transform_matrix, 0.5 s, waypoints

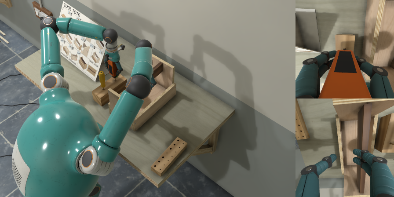R 467 95 223, 0 -1 -100, -30 95 -1, 40, tips 0 -29 145, 12 28 147, -12 28 147. L 410 331 146, -1 -1 -100, 24 -97 0, 35, tips 0 26 144, 12 -26 146, -12 -26 146. Base. Camera -136 -1044 1605, 31 58 -76, 86 -50 -3
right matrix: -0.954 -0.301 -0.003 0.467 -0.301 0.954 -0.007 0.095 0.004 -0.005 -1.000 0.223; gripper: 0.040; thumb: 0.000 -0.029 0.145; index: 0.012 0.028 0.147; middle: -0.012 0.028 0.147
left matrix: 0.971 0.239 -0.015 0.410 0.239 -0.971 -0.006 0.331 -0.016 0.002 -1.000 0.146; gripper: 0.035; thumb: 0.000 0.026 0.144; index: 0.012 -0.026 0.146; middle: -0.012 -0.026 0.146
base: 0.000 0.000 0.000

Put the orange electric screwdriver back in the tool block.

right matrix: -0.954 -0.301 -0.003 0.467 -0.301 0.954 -0.007 0.095 0.005 -0.006 -1.000 0.223; middle: -0.012 0.027 0.147
left matrix: 0.971 0.239 -0.013 0.410 0.239 -0.971 -0.005 0.331 -0.014 0.002 -1.000 0.143; gripper: 0.020; thumb: 0.000 -0.010 0.126; index: 0.012 0.003 0.135; middle: -0.012 0.003 0.135
